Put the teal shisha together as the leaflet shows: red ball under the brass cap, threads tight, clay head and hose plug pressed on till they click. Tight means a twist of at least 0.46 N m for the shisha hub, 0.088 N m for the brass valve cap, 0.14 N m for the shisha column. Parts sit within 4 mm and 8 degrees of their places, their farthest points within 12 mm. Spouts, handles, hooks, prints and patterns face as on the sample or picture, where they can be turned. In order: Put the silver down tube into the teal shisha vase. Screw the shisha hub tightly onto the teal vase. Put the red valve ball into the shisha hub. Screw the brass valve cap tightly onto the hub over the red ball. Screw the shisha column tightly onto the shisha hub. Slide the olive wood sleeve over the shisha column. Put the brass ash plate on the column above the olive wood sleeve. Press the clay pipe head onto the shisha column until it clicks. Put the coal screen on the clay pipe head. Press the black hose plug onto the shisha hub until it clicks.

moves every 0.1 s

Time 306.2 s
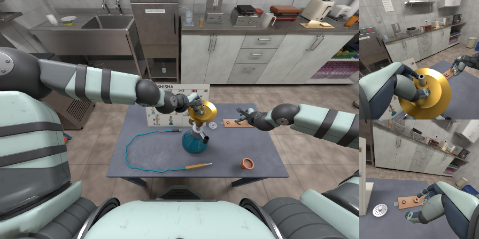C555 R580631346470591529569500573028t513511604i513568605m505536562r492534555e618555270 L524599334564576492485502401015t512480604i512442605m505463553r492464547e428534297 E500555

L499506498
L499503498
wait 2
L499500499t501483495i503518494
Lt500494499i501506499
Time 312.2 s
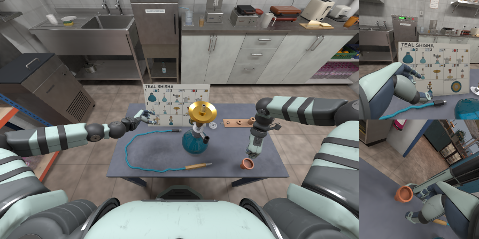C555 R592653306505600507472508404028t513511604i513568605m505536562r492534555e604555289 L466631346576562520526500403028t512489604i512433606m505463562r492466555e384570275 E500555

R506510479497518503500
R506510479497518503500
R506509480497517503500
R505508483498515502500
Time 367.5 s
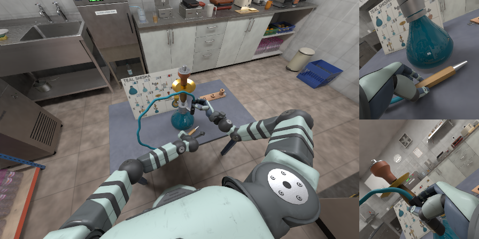C555 R520623363402485512513495599015t514524604i515553605m503552605r490552602e599588308 L511681344527591531575501434008t513476604i514450605m506462553r492464547e454623276 E481555

R500514497i503476488m501486493
R500513498
R500516498
R500518497
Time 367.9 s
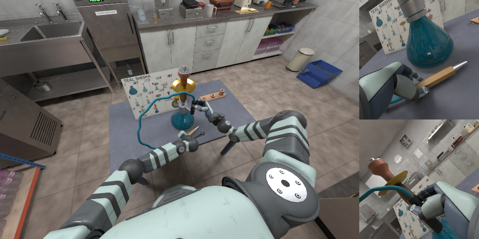C555 R520625364402483512513494599014t517526603i517554605m504552605r490551601e597590310 L511682344527591531575501434008t513476604i514450605m506462553r492464547e454623276 E481555

R500518497t502538478i500476489m500486494
hold
hold
hold
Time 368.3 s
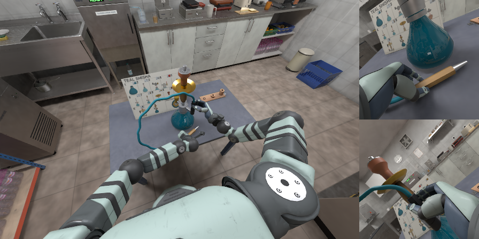C555 R520626364402483512513494599014t519526603i519554605m504551605r490551601e596592311 L511682345527591531575501434008t513476604i514450605m506462553r492464547e455623276 E481555

hold
hold
hold
Lt508463480i507533480
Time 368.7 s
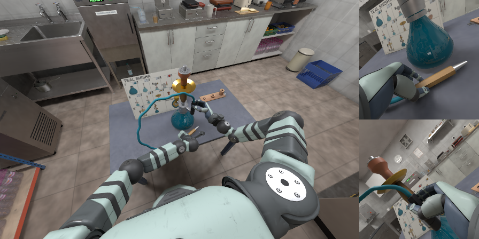C555 R520626364402483512513494599014t519526603i519554605m504551605r490551601e596592311 L511681345527591531575501434008t513476604i514450605m506462553r492464547e455623276 E481555

hold
hold
hold
hold
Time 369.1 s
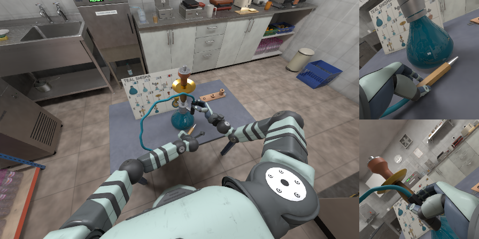C555 R520626364402483512513494599014t519526603i519554605m504551605r490551601e596592311 L511681345527591531575501434008t518476604i513450605m506462553r492464547e455623276 E481555

Lt502464481
hold
hold
hold
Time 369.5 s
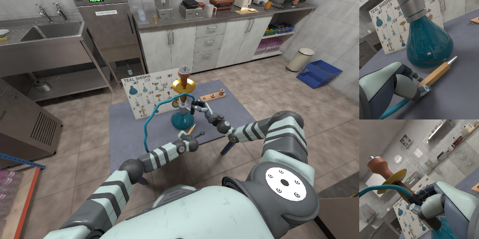C555 R520626364402483512513494599014t519526603i519554605m504551605r490551601e596592311 L511681345527591531575501434008t519476604i513450605m506462553r492464547e455623276 E481555

Lt500464481
hold
hold
hold
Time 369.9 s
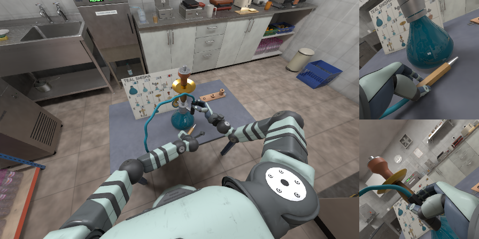C555 R520626364402483512513494599014t519526603i519554605m504551605r490551601e596592311 L511681345527591531575501434008t518476604i513450605m506462553r492464547e455623276 E481555

hold
hold
Lt499464482
R502510498
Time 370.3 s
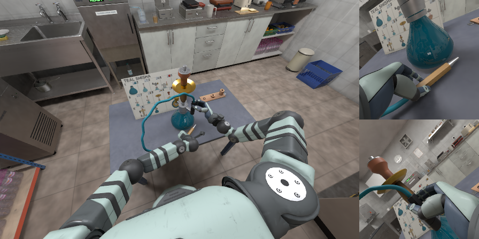C555 R520626364402483512513494599014t519526603i519554605m504551605r490551601e596592311 L511681345527591531575501434008t516476604i513450605m506462553r492464547e455623276 E481555

R502507498
R502503498
R501499498
R501497498
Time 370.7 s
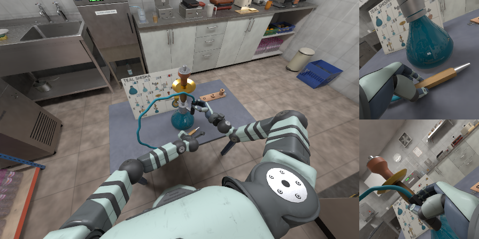C555 R520625363402485512513496599014t518526603i519554605m504551605r490551602e597590310 L511681344527591531575501434008t509476604i513450605m506462553r492464547e454623276 E481555

R501497498
Lt509464482
hold
hold
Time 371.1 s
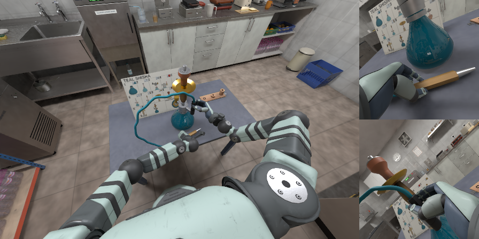C555 R520625363402486512513496599014t517526603i519554605m504552605r489552602e598589309 L511681344527591531575501434007t508476604i513450605m506462553r492464547e454623275 E481555

hold
Rt503537478 Lt511464481
hold
hold
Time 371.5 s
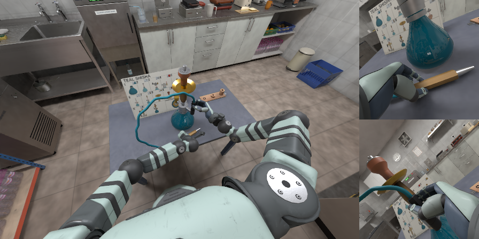C555 R520625363402486512513496599014t517526603i519554605m504552605r489552602e598589309 L511681344527591531575501434007t509476604i513450605m506462553r492464547e454623275 E481555

hold
Rt502532484i498480492m500489495r500496499 Lt509469487i505527486
Rt501513496i499492498m500496498r500498500 Lt504488497i502511496
Rt500499500i501500500m501500500r501500500 Lt499500500i499500500
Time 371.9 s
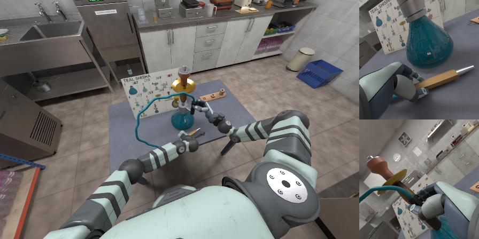C555 R520625363402485512513496599016t517525604i519555605m503553606r489552602e598589309 L511681344527591531575501434009t509477604i514450605m506462553r492464547e454623275 E481555

Ri501500500m501500500r500500499 Lt500500499i500499500
Ri500500499m500501500r500501499 Lt500500499i500499500
Rt500501500i500501500
Rt500500499i500503500m500502500r500503500 Lt501502500i500498500
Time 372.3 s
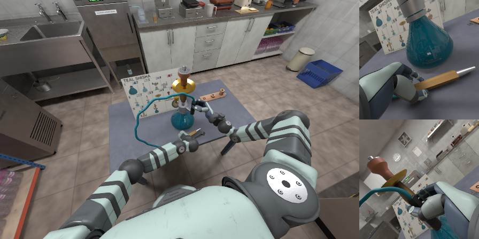C555 R520625363402485512513496599020t517522604i519556605m504554606r489554602e598589309 L511681344527591531575501434011t508479603i514448605m506462553r492464547e454623275 E481555

Rt499496500i500507500m500507500r500508500 Lt502505500i499493499m500500502r500501502
Rt498491500i499510500m500510499r500511500 Lt503508501i499489500m500501506r500502505
Rt496488500i499509500m500511499r500510500 Lt503509501i499488500m500502506r500502506
Rt497492501i499505500 Lt502506500m500501506r500501505
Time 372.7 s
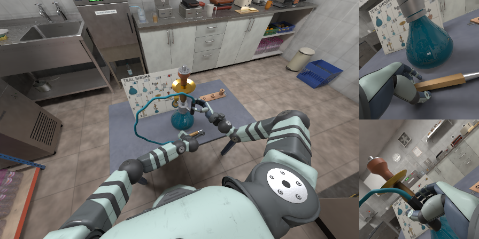C555 R520625363402485512513496599040t514513604i518566605m504565605r489565602e598589309 L511681344527591531575501434025t511487604i513436605m506464559r492466552e454623275 E481555

Rt498497501i499501500 Lt501502500r500500504
Rm499501500 Lt501500500m500500503
hold
Lr500500501
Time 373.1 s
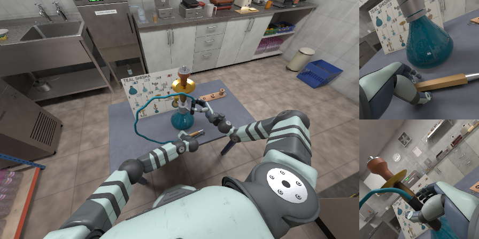C555 R520625363402485512513496599043t513511605i518567605m503567605r489567602e598589309 L511681344527591531575501434027t512488604i512434605m506464562r492466555e454623275 E481555

hold
hold
hold
hold
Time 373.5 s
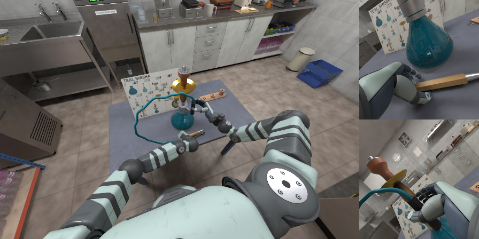C555 R520625363402485512513496599043t513512605i518567605m503567605r489567602e598589309 L511681344527591531575501434027t512488604i512434605m506464562r492466555e454623275 E481555

hold
hold
hold
R508500497t500499500i500501500m500501500r500502500 L497491496t500501500i500499500
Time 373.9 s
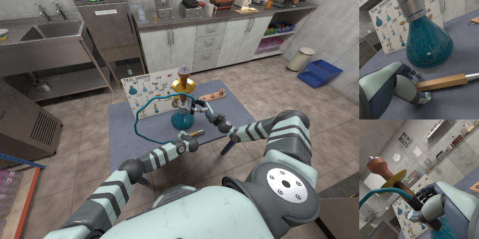C555 R520625363402485512513496599043t513511605i518567605m503567605r489567602e598589309 L511681344527591531575501434027t512488604i512434605m506464562r492466555e454623275 E481555

R517502496t500496500i500505500m500504500r500505500 L495482492t500504500i500495500
R525503496t500492500i500508500m500508500r500508500 L494476486t500508500i500492500
R529503495t500490500i500510500m500510500r500510500 L495474481t500510500i500490500
R532503495t500489500i500511500m500511500r500511500 L498476475t500511500i500489500
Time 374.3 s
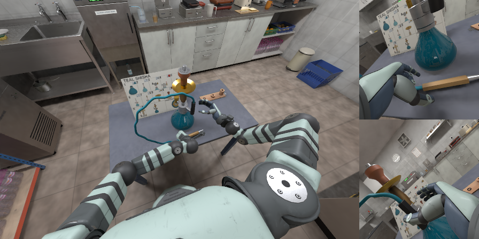C555 R532627361402485512513496599061t513503605i518576606m503576605r489576602e602588305 L509671337527591531575500434040t512497604i512424605m506464562r492466555e448625274 E481555

R531504495t500489499i500511500m500511500r500511500 L501479471t500511500i500489500
R531504495e511502486 L503481469t500509500
R530503495e511504485 L503483469
R526503496t500498500e507502490 L502485473
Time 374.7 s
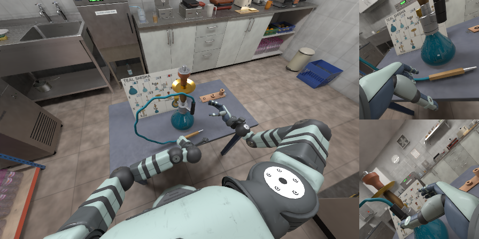C555 R545629360402486512513496599079t513494604i518586605m503585605r489585602e607589299 L510663324527591531575500434055t512507604i512415605m506464562r492466555e445629270 E481555

R520502497e505503492 L501488479
R510501498e502503496 L500494488
L500498496
hold
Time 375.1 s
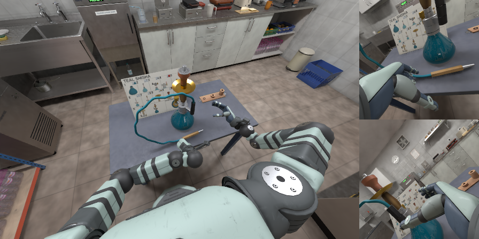C555 R549630359402486512513496599080t513493604i518586605m503585605r489585602e608589297 L511661321527591531575501434056t512507604i512415605m506464562r492466555e445630268 E481555

hold
hold
R500498498
hold
hold
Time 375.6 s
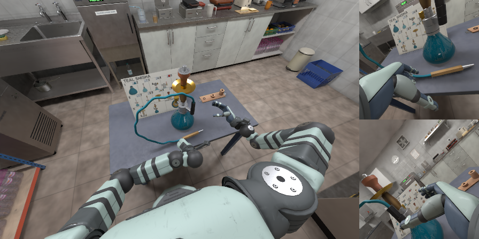C555 R549630359402486512513496599080t513493604i518586605m503585605r489585602e608589297 L511661321527591531575501434056t512507604i512415605m506464562r492466555e445630268 E481555

R499499499
hold
hold
hold
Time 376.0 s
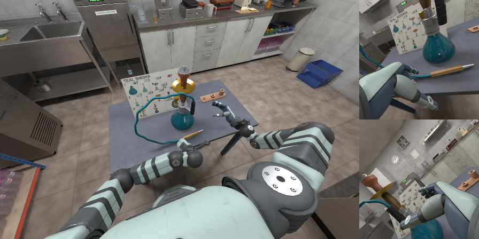C555 R549630359402486512513496599080t513493604i518586605m503585605r489585602e608589297 L511661321527591531575500434056t512507604i512415605m506464562r492466555e445630268 E481555

hold
hold
hold
hold
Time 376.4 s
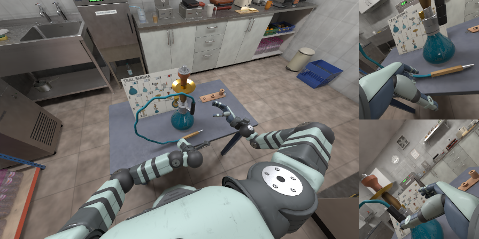C555 R549630359402486512513496599080t513493604i518586605m503585605r489585602e608589297 L511661321527591531575500434056t512507604i512415605m506464562r492466555e445630268 E481555

done
